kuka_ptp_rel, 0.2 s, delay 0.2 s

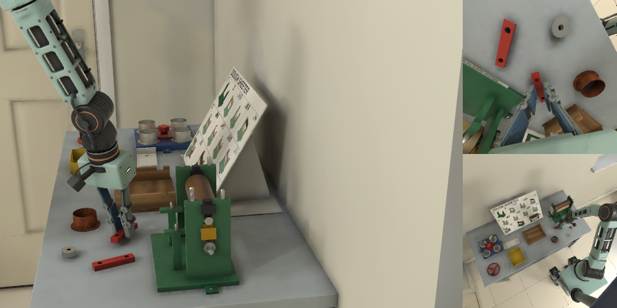R joints 37 41 23 121 0 17 -79, 457 -65 34, 15 21 -97, -85 53 -1, 17. Torso joints 404. Base. Camera 477 -1395 658, 15 93 -33, 99 -16 -1

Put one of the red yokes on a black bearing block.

PTP_REL {A1 0.72, A2 -6.50, A3 1.38, A4 -1.05, A5 2.37, A6 6.28, A7 3.00}
GRIP(0.0)
